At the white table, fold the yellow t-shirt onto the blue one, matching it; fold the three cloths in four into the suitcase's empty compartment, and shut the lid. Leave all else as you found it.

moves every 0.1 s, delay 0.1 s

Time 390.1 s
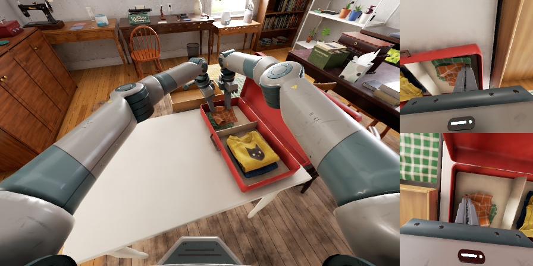C548 R541637421512599498530495405003e558554341 L520637414531595505470505595002e452567339 E500548

R501505494500500500510 L500505495500500500510e505502500
R501506494500500500504 L500506496500500500505e505501499
R501504495500500500508 L500503497500500500503
L499501498
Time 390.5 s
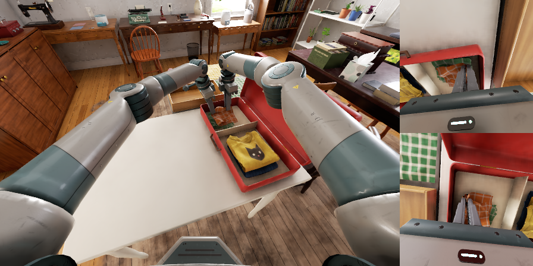C548 R541638420512599498530494405005e559554341 L520638414531595505470505595010e451567339 E500548

hold
L499499498
R500498498501500500506 L499499498500500500507
L499499499
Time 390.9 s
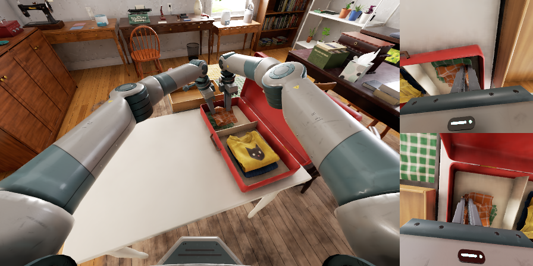C548 R541639420512599498530494405017e559554341 L520638414531595505470505595017e451567339 E500548

R500498499
R500499498500500500500
R500499498
hold
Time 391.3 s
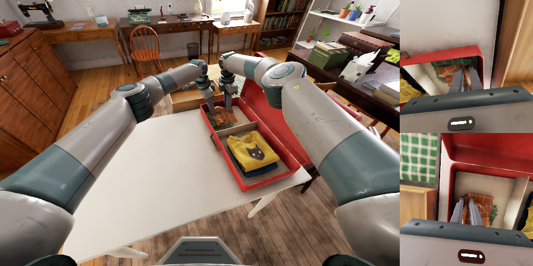C548 R541639420512599498530495405017e559554341 L520639414531595505470505595017e452567339 E500548

hold
hold
hold
R499496499 L499496501
R498493501 L498493503
